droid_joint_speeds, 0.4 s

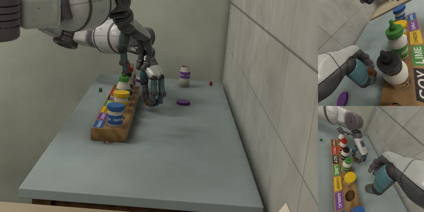R joints 113 35 -86 110 75 -57 22, 678 70 216, 0 0 -100, 56 83 0, 46, tips 21 25 153, 34 91 154, 9 91 155. L joints 57 56 -35 106 70 -61 -12, 699 285 45, 2 -1 -100, -72 69 -2, 29, tips 21 -33 153, 34 -82 155, 9 -82 154. Torso joints 455. Base. Camera 1040 -1432 554, -17 94 -29, 98 20 7

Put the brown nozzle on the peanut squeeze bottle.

[0.00, 0.00, 0.00, 0.00, 0.00, 0.00, 0.00, 0.61, 0.000, 0.000, 0.000, 0.000, 0.000, 0.000, 0.000, 0.000, 0.000, 0.29, 0.13, 0.06, 0.07, 0.40, -0.38, -0.16, 0.88, 0.001, -0.004, 0.000, -0.001, 0.002, 0.000, 0.000, 0.000, 0.000, -0.002, 0.000, 0.000, 0.000]
